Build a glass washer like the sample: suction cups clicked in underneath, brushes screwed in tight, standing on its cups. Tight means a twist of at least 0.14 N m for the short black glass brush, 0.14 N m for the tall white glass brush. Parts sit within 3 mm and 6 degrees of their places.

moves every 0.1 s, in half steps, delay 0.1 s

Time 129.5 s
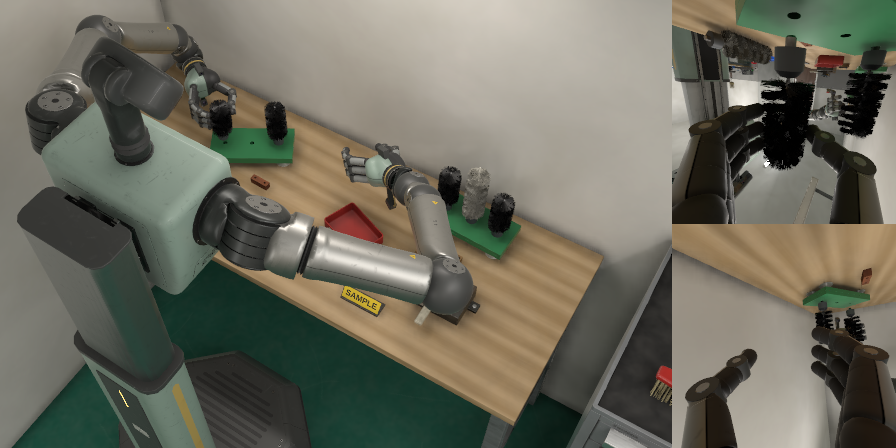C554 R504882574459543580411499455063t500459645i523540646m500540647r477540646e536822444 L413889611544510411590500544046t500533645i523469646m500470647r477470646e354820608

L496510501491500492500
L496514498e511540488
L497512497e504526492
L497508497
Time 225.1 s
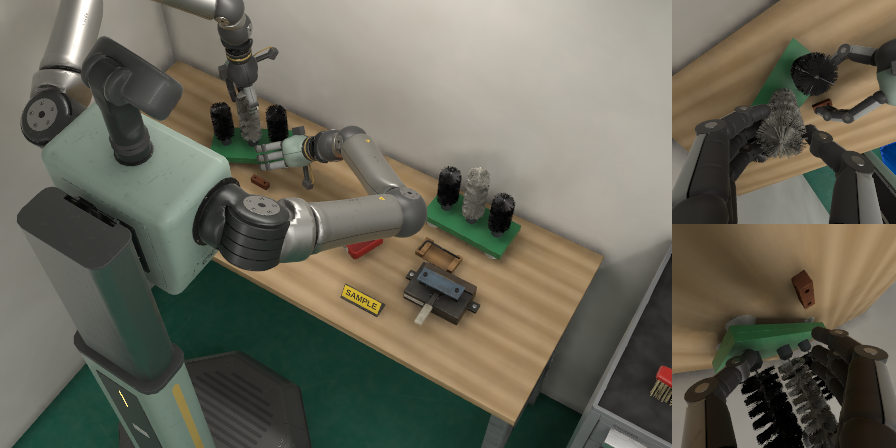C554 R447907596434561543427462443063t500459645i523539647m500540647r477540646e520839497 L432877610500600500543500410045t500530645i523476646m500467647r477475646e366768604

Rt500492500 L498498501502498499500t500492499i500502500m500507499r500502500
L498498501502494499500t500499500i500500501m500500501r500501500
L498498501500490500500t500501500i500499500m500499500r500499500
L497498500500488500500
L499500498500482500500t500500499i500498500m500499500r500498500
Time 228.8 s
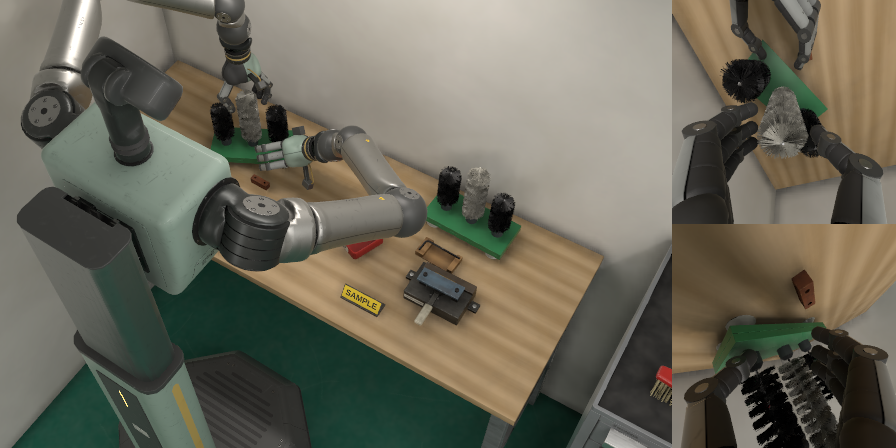C554 R447907596434561543427462443063t500459645i523539647m500540647r477540646e520839497 L431876610500600500417500444060t500540645i523463647m500462646r477462647e362778608

L500500500500510500500t500489500i500511500m500511500r500511500e502494499
L500500497500518500500t500498500i500501500m500501500r500501500e503490497
L500500497500532500500t500498499i500500499m500501499r500500499
L499500498500560500500t500493498i500501499m500504499r500501499
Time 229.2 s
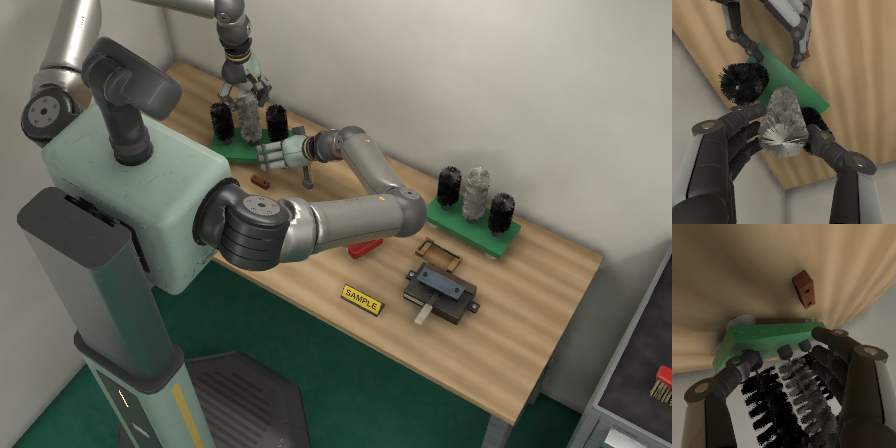C554 R447907596434561543427462443063t500459645i523539647m500540647r477540646e520839497 L431876610500600500411500454049t500533645i523470647m500467647r477469647e362777607

L498498501500588500500t500487496i500506498m500508498r500506498
L500498500500602500500t500488497i500505499m500508499r500505499e508480494
L500498500501604502500t500486497i500507499m500512498r500507499
L503496500501604502500m500513498
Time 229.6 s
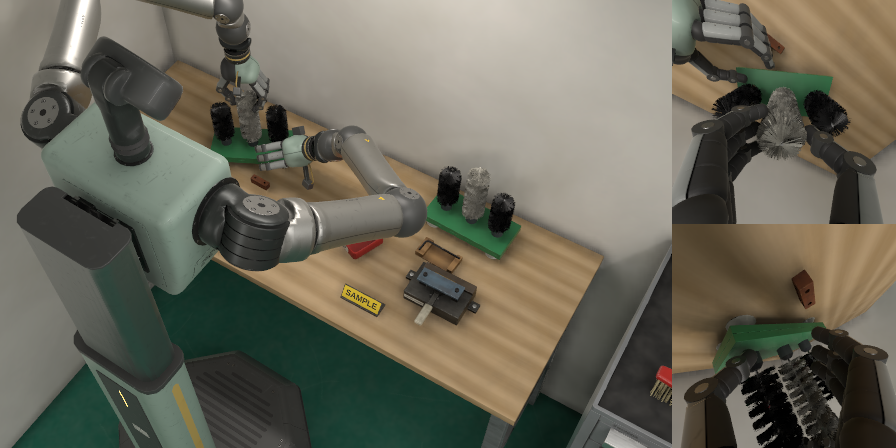C554 R447907596434562543427462443063t500459645i523539647m500540647r477540646e520839497 L431877611500600500402500518046t500530644i523474645m500466646r477473645e363774607

L502498499500604500500i500505500m500515498r500505500e514480491
L502498499500604500500t500486497
L502498499501604502500m500514498r500503500e506496498
L502498499501602502500
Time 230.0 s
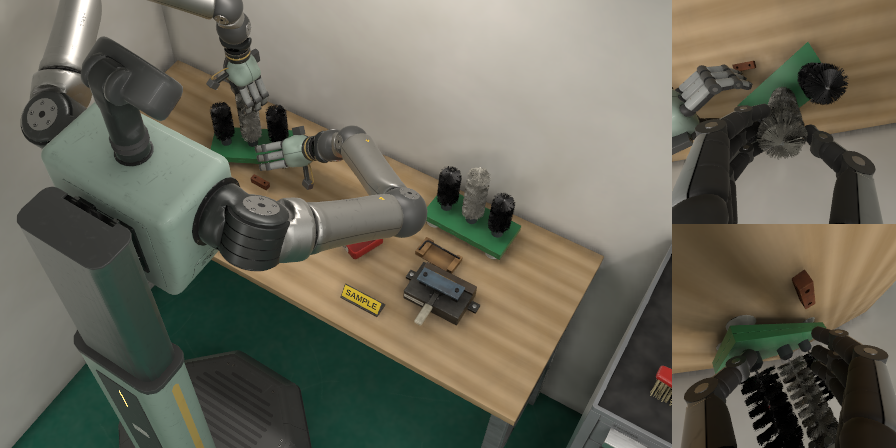C554 R447907596434561543427462443063t500459645i523539647m500540647r477540646e520839497 L431877611500600500443501582046t500530644i523476646m500467647r477476646e365770605

L500498500501604502500
L500498497501604502500e504504502
L500498497501604502500
L499500498500604500500e500508503
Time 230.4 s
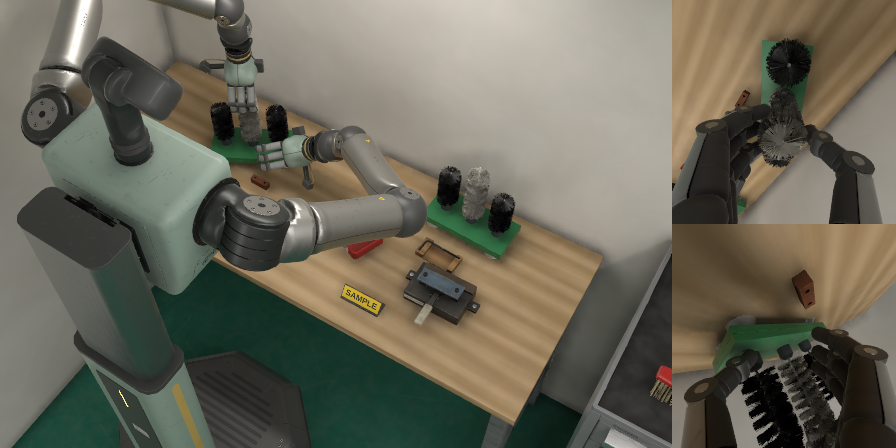C554 R447907596434561543427462443063t500459645i523539647m500540647r477540646e520839497 L432877611500600500516500599045t500530645i523476646m500467647r477476646e365770605

L500498497500604500500
L499498498501606502500
L499500498503604500500e506504501
L499498498501602502500
